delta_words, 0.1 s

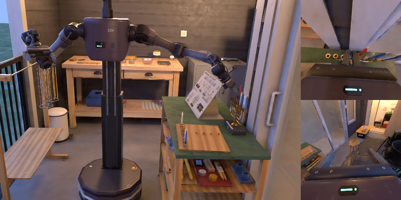R -552 270 1358, 53 34 -78, -82 -3 -57, 110. L 578 484 1599, 69 72 2, 3 0 -100, 8. Base. Camera 725, 1 33 95, 100 -4 0

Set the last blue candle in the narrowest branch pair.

R right 0 tipaway 0 L down 6 near 1 tipaway 0 close 1 B500500500
